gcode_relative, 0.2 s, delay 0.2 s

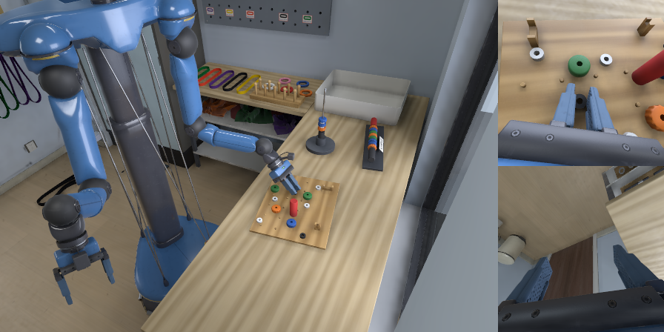R 548 -417 241, 35 -15 -93, 3 99 -15, 94. L 500 392 31, 69 15 -71, 21 -98 0, 20. Base. Camera 1205 -366 1003, -62 47 -63, 64 77 -6

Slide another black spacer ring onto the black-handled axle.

T2 G91 G1 X-8.6 Y12.9 Z35.2 A0.0 B0.0 C0.0 S0.0
